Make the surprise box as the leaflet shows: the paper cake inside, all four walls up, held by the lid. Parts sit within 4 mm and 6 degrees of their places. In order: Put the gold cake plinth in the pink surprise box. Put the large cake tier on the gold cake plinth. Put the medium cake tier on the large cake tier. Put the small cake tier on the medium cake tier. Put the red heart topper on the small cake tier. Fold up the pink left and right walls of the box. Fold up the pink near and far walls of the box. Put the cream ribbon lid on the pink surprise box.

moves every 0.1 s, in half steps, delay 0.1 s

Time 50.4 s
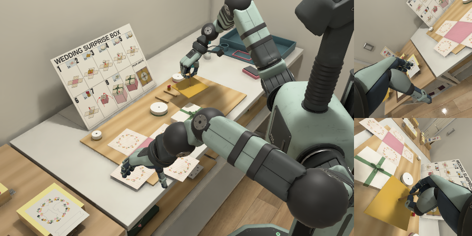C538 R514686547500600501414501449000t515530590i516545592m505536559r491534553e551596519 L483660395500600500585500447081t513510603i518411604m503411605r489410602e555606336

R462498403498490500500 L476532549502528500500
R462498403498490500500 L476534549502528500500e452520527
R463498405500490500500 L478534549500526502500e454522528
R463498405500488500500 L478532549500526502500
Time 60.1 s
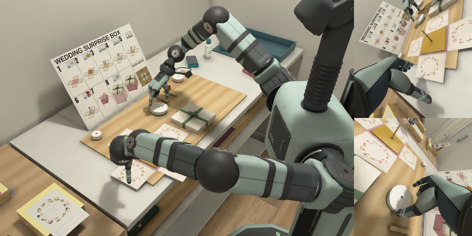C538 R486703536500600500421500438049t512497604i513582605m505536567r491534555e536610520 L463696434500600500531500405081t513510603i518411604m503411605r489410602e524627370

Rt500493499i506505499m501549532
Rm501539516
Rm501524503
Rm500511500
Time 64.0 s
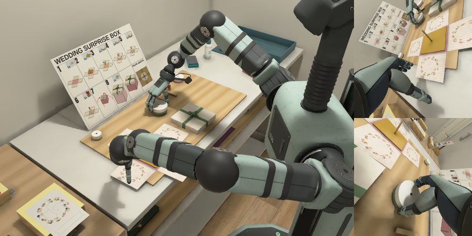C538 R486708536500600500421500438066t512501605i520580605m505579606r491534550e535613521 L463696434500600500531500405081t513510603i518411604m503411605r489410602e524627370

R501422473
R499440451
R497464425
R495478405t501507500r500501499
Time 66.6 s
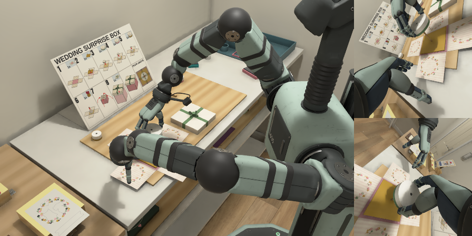C538 R482691474500600500421500439065t513502604i520580605m505579606r491536548e543594474 L463696434500600500531500405081t513510603i518411604m503411605r489410602e524627370

R500502498
R500504498
R500506498t501508500i499496500m500499500
R502506500
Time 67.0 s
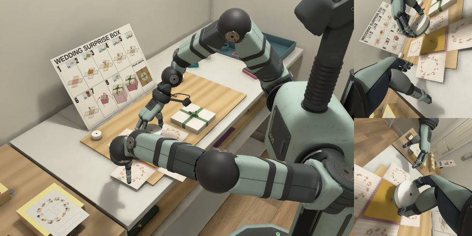C538 R482692474500600500421500439065t511501605i521579606m505578606r491536548e542594474 L463696434500600500531500405081t513510603i518411604m503411605r489410602e524627370

R502508500
R502514500
R502528500
R502540500
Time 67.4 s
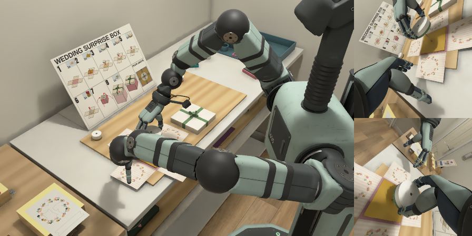C538 R482694474500600500421500439065t512502604i521579605m505579606r491536548e541595474 L463696434500600500531500405081t513510603i518411604m503411605r489410602e524627370

R502548500t502506501m500498500
R502548500
R502548500
R502544500
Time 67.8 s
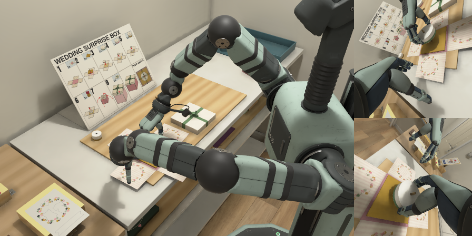C538 R482704474500600500421500439065t513501605i521579605m505579606r491536548e534602475 L463696434500600500531500405081t513510603i518411604m503411605r489410602e524627370

R502536500
R502522500
R502510500
hold
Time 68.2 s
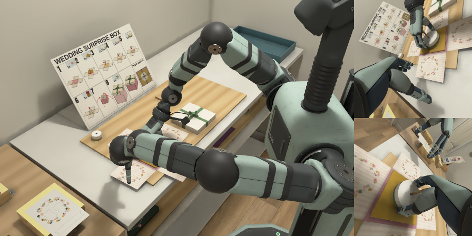C538 R482711474500600500421500439065t513501605i521579605m505579606r491536548e531605476 L463696434500600500531500405081t513510603i518411604m503411605r489410602e524627370

hold
Rt500505500i499496500
Rt500502500i500499500m500499500
Rt500499500i500501500m500501500
hold
Rt500499500i500501500m500502500
Rt500499500i500501500
Rt500497500i500503500m500503500
Rt500493500i500506500m500507500r500499502
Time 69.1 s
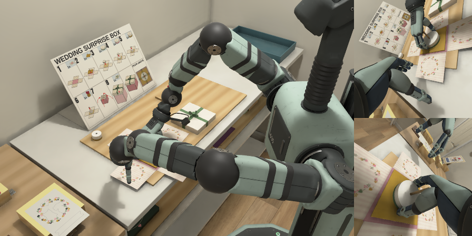C538 R482711474500600500421500439071t513499605i521582605m505581606r491536548e531605476 L463696434500600500531500405081t513510603i518411604m503411605r489410602e524627370

Ri499503501r500499504
Rt500495499i499503500r500498505
Rr500499505
hold
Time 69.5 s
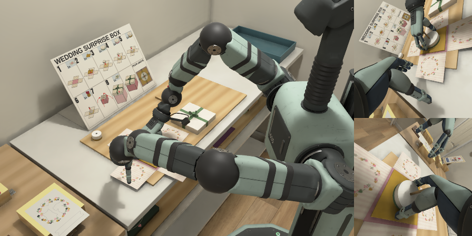C538 R482711474500600500421500439081t513492604i520587605m505587606r491534553e531605476 L463696434500600500531500405081t513510603i518411604m503411605r489410602e524627370

Rr500500502
hold
Rr500500501
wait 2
R502454500t500501500i500499500m500499499
R504410499
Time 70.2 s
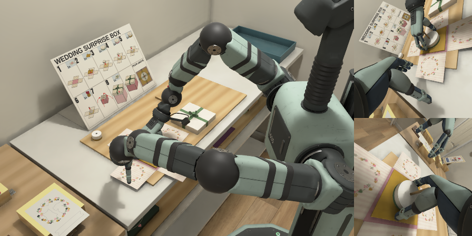C538 R481709474500600500421500439081t513492604i520587605m505587605r491534555e532603476 L463696434500600500531500405081t513510603i518411604m503411605r489410602e524627370

R504386501m500499500
R507396507i500503499
R508426535500504500500
R513458565500508500500e517482529
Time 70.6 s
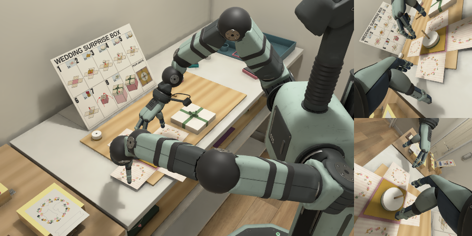C538 R482689475500600500421500439080t513492604i519584606m505586605r491534555e543594475 L463696434500600500531500405081t513510603i518411604m503411605r489410602e524627370

R518486590500510500500
R520500604500512500500
R523504608500514500500
R524504610500514500500
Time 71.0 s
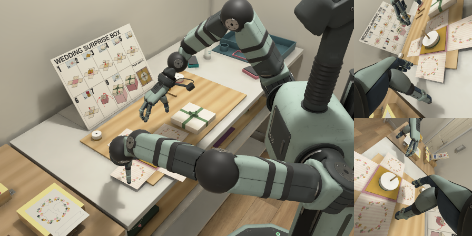C538 R486687497500600500415500447081t513493604i519585606m505586605r491534555e546590488 L463696434500600500531500405081t513510603i518411604m503411605r489410602e524627370

R523504608500514500500
R522504610500514500500
R523504608500514500500i501501500
R523504608500514500500
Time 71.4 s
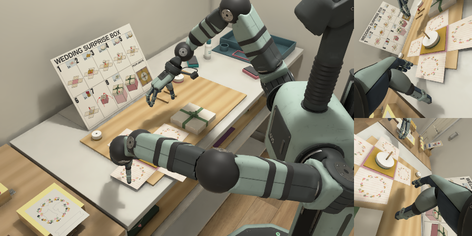C538 R490688519500600499411499455081t513493604i520586605m505586605r491534555e547592503 L463696434500600500531500405081t513510603i518411604m503411605r489410602e524627370

R523504608502514500500
R523504608502514500500
R523504606500512500500
R521504608500512500500
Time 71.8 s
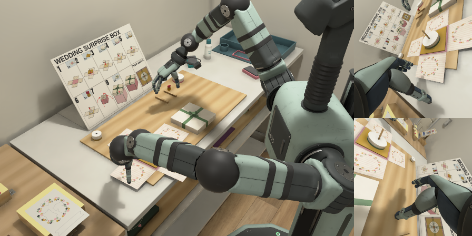C538 R494689539500600500407500463081t513493604i520586605m505586605r491534555e548594513 L463696434500600500531500405081t513510603i518411604m503411605r489410602e524627370

R521504608500514500500
R523502606502514500500
R522502604502514500500
R522502604500514500500
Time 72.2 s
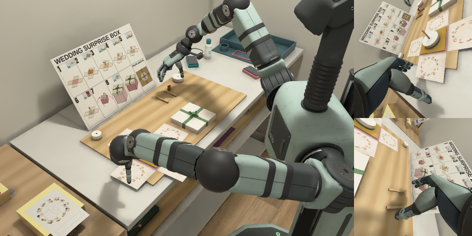C538 R499690565500600500404500473081t513493604i520586605m505586605r491534555e554602531 L463696434500600500531500405081t513510603i518411604m503411605r489410602e524627370

R523504606500514500500
R522506604500514500500
R521512596502512502500
R517524582502510502500
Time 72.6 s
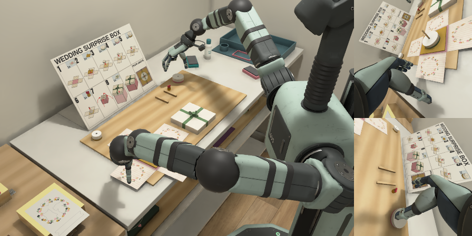C538 R504692587500600500402500483081t513493604i520586605m505586605r491534555e560613544 L463696434500600500531500405081t513510603i518411604m503411605r489410602e524627370

R512548559
R509564539500504500500
R505546519
hold
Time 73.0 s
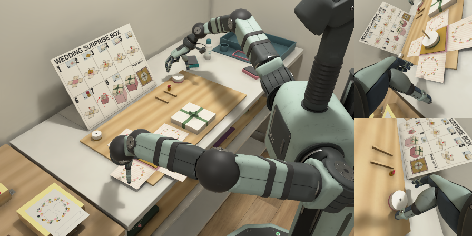C538 R506703597500600499401500486081t513493604i520586605m505586605r491534555e562623551 L463696434500600500531500405081t513510603i518411604m503411605r489410602e524627370

R501496496
hold
hold
hold
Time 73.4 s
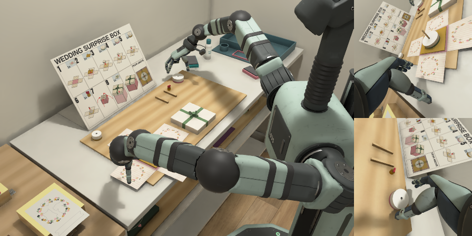C538 R506703597500600500401500486081t513493604i520586605m505586605r491534555e562625551 L463696434500600500531500405081t513510603i518411604m503411605r489410602e524627370

R502500498
R501498496
hold
hold
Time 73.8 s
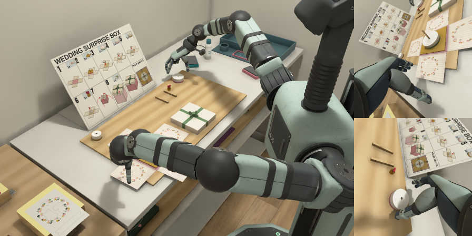C538 R505703597500600500401500486081t513493604i520586605m505586605r491534555e562625551 L463696434500600500531500405081t513510603i518411604m503411605r489410602e524627370

hold
R504512499t500504501i500499500m500499500
R506528501t500508501i500496500m500495500
R506532501
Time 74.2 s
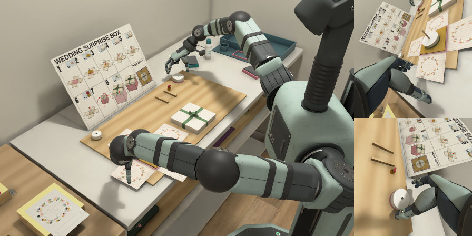C538 R506705597500600500401500486079t513494604i520585605m505586605r491534555e562625551 L463696434500600500531500405081t513510603i518411604m503411605r489410602e524627370

R504528499i500496500m500495500
R504526497i500496500m500495500
R504524497i500499500m500499500
R504514497t500506500i499497500m500497500r500500499
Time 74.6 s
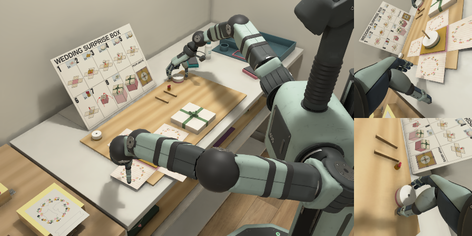C538 R506712597500600500401500486066t513500605i520580605m505579605r491534555e561630553 L463696434500600500531500405081t513510603i518411604m503411605r489410602e524627370

R502504498t500501500i500498500m501499500r501500500
Rt500502500i500499500m500498500
Rt500498500i500499500r500500501
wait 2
Rt500502500i500498500m500497500
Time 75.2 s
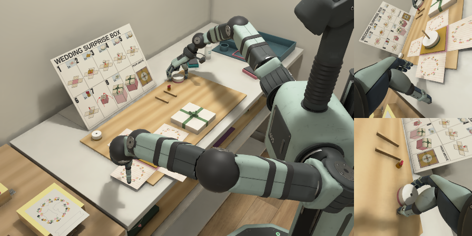C538 R506713597500600500401500486063t513502605i520577605m505577605r492534556e561631553 L463696434500600500531500405081t513510603i518411604m503411605r489410602e524627370

Rt500506500i500494500m500493500
Rt500509500i500491500m500490500
Rt500510500i500489500m500495500
Rt500503500i500496500m500495500
Rt500499500i500501500m500499500
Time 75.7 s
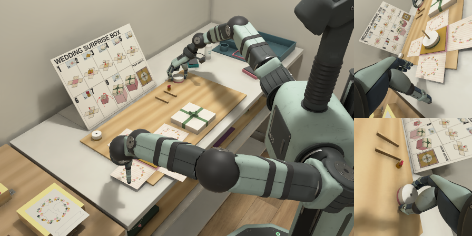C538 R506713597500600500401500486049t513508605i520569606m505569605r492534556e561631553 L463696434500600500531500405081t513510603i518411604m503411605r489410602e524627370

Rt500504500i500499500m500497500r500500499
Rt500507499i500498499m500497499r500500497
Ri500497499
Rt500507499i500496500m500496499
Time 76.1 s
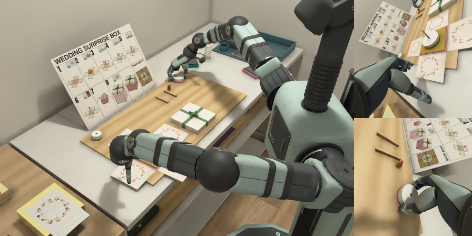C538 R506713597500600500401500486048t513509605i520570605m505569605r492534554e561631553 L463696434500600500531500405081t513510603i518411604m503411605r489410602e524627370

Ri499495500m500495499r500500498
Rt501507500r500500498
Rr500500498
R504484497
